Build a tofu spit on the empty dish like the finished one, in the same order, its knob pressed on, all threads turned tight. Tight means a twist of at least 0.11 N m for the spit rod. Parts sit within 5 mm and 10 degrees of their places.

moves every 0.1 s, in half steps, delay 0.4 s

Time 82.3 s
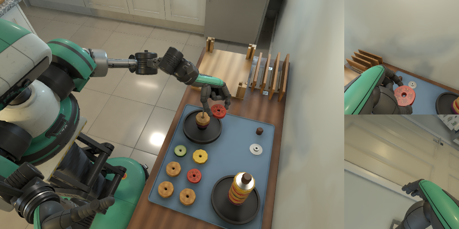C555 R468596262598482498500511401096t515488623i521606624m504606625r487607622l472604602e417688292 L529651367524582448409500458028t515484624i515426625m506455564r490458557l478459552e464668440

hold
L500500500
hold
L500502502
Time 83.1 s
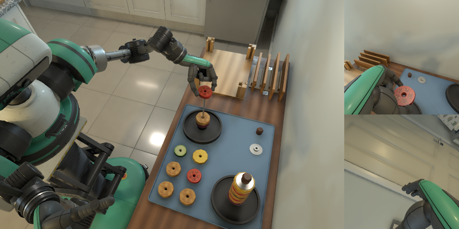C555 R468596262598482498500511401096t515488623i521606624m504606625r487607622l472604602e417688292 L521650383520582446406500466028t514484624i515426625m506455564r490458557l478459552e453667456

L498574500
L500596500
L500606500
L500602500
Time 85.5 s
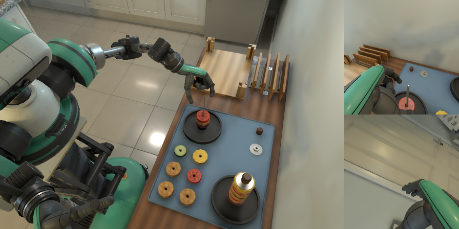C555 R468596262598482498500511401096t515488623i521606624m504606625r487607622l472604602e417688292 L518660384519582446406500466043t515493624i515414625m506457572r490459562l478460557e447668462

L449556418r500501501l501501501
L450566426
L451576434e496534472
L454582441e491534479
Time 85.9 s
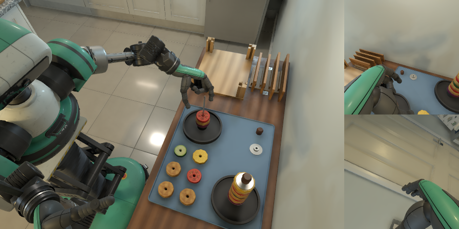C555 R468596262598482498500511401096t515488623i521606624m504606625r487607622l472604602e417687292 L514650368519582446406499466043t515494624i515414625m506457574r490458565l478460559e460666448

L457590449e484538484
L460592455e478540487
L462596459e474540489
L463594463e474538489
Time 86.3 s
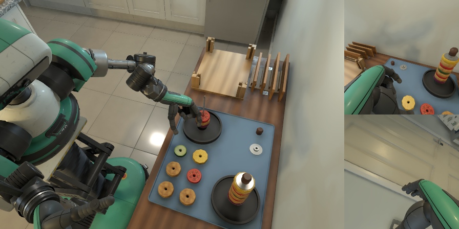C555 R468596262598482498500511401096t515488623i521606624m504606625r487607622l472604602e417688292 L503663352519582446406500466043t515494624i515414625m506457574r490460566l479461560e461673439

L470576472e481530492
L479552481e487520494
L491526489
hold
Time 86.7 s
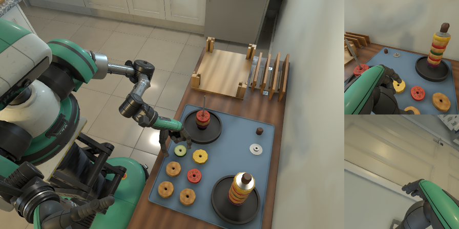C555 R468596262598482498500510401096t515488623i521606624m504606625r487607622l472604602e417687292 L495683342519582446406500466043t515494624i515414625m506457574r490460566l479461560e457681436

hold
hold
L500522500
L500542500
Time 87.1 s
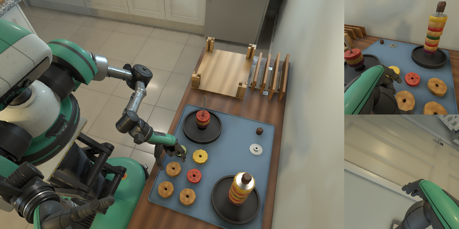C555 R468596262598482498500511401096t515488623i521606624m504606625r487607622l472604602e418687292 L490695337519582446406500466043t515494624i515414625m506457574r490460566l479461560e454686435

L500550500
L500540500
L498524500
hold
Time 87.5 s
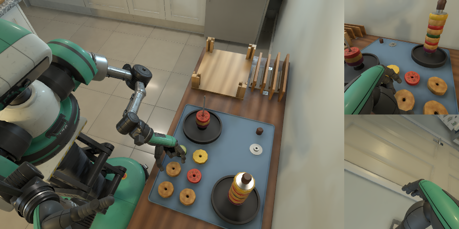C555 R468596262598482498500511401096t515488623i521606624m504606625r487607622l472604602e418688292 L490698337519582446406499466043t515494624i515414625m506457574r490460566l479461560e454687435

L500500500
hold
Lt500497500i500504500
Lt500495500i500506500
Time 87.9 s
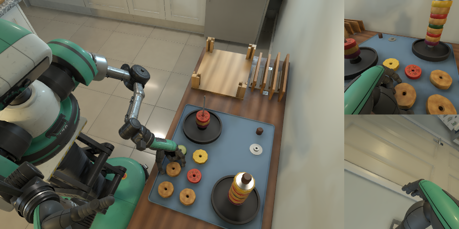C555 R468596262598482498500510401096t515488623i521606624m504606625r487607622l472604602e418688292 L490705337519582446406500466043t515494624i515414625m506457574r490460566l479461560e451689437

Li500506500
Lt500496500i500506500
Lt500496500i500505500
Li500501500
Li501503500
Lt501494500i501507500m500500497r500500498l500500498
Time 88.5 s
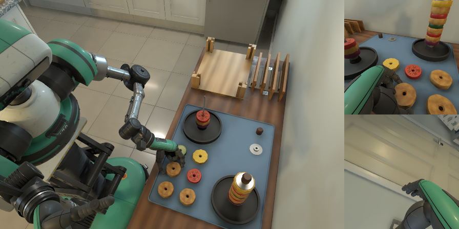C555 R468596262598482498500510401096t515488623i521606624m504606625r487607622l472604602e418688292 L491705337519582446406500466037t515490624i515419625m506457574r490460566l479461560e451689437

L500496500r500500497l501500497
L500478502t501492499i501508499m500500497r500500497
L505456505i501508499m500500497r500500497l501499497e514484498
L516436518t500492499m500500497r500500497e521474505
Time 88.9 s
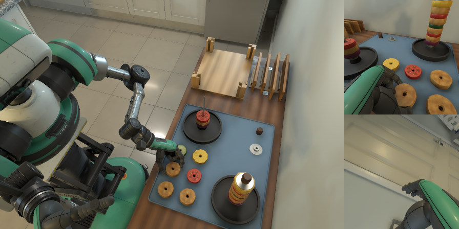C555 R468596262598482498500510401096t515488623i521606624m504606625r487607622l472604602e418688292 L491705337519582446406500466034t515488624i515421625m506457574r490460566l479461560e451689437

L530424530m500500497r500500497l500500498e522466515
L537418539m500500497r500500497l500500498
L542416545
L542416547t501493500i500507499m500499498r500499498l500499499
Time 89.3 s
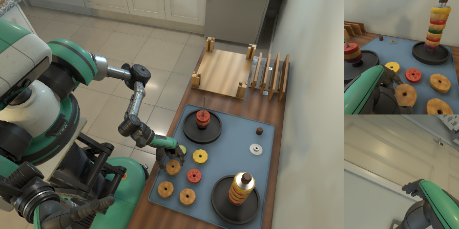C555 R468596262598482498500510401096t515488623i521606624m504606625r487607622l472604602e418688292 L491699338519582446406499466032t515487624i515423625m506456569r490460562l479461556e452688436

L542416547
L541416549e515458522
L537414552m500500499r499499499l500499499e513456522
L533414552e511458521
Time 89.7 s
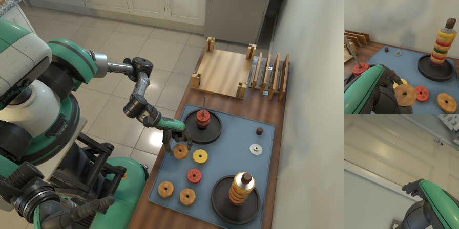C555 R468596262598482498500510401096t515488623i521606624m504606625r487607622l472604602e417688292 L499682347519582446406499466030t515486624i515424625m506456566r490460559l479460553e456680440

L529416555
L530424561
L531436569
L537462580t501493499i501508499
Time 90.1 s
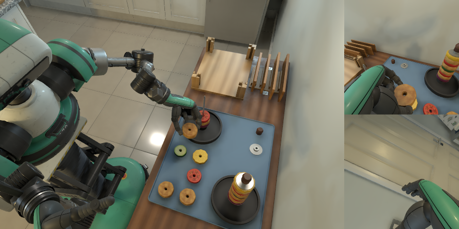C555 R468596262598482498500510401096t515488623i521606624m504606625r487607622l472604602e417688292 L507664357519582446406499466030t515485624i515424625m506455565r490458557l478459552e459672445

L539490584
L537504570
L528506547
L515504522
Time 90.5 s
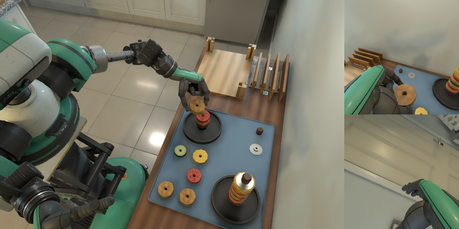C555 R468596262598482498500511401096t515488623i521606624m504606625r487607622l472604602e417688292 L514649370519582446406499466030t515485624i515425625m506456564r490458557l478459552e459665450

hold
L500500500
hold
hold
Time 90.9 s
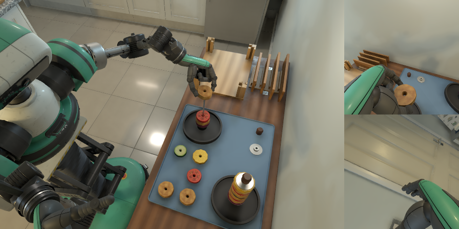C555 R468596262598482498500510401096t515488623i521606624m504606625r487607622l472604602e417688292 L520650383519582446406500466029t515484624i515425625m506456564r490458557l478459552e453663459

hold
hold
L498500498
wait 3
L500512500
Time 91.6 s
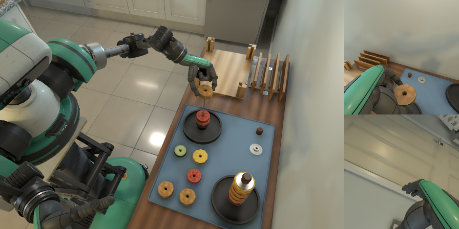C555 R468596262598482498500510401096t515488623i521606624m504606625r487607622l472604602e417687292 L521650384519582446406500466028t515484624i515426625m506456564r490458557l478459552e452663460

L500524502
L500534502
L500544502
L500566500
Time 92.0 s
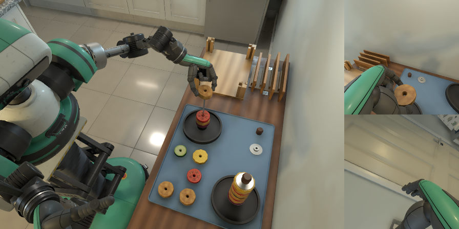C555 R468596262598482498500510401096t515488623i521606624m504606625r487607622l472604602e417688292 L521650384519582446406500466028t515484624i515426625m506456564r490458557l478459552e452663460

L498586500e463512527
L498598500e461512525
L500594500e466514519
L500574500
